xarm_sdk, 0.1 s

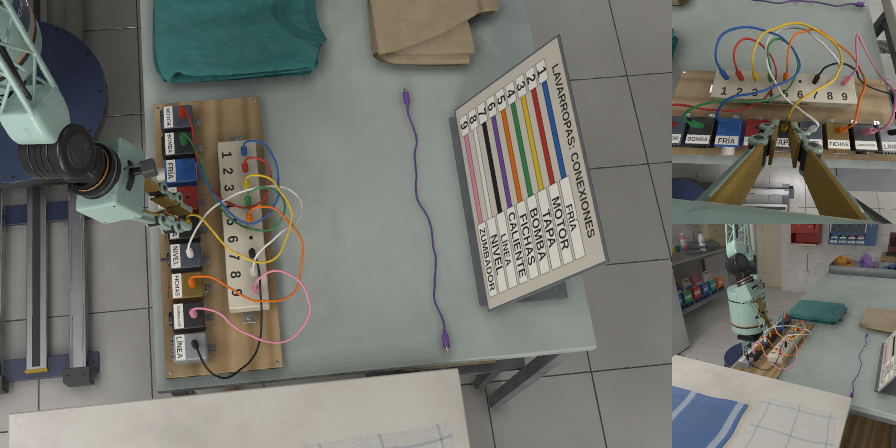R 483 -624 94, 43 -2 -90, -10 -99 -2, 20. Base. Camera 644 -1233 1686, 7 33 -94, 99 -11 4
arm.set_servo_cartesian([482.6, -624.4, 93.6, -178.6, -25.4, -6.2])
arm.set_gripper_position(95)
base.move(0.0, 0.0, 0.0)

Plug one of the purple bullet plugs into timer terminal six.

arm.set_servo_cartesian([487.0, -625.4, 141.5, -181.1, -24.9, -2.3])
base.move(0.0, -0.1, 0.0)
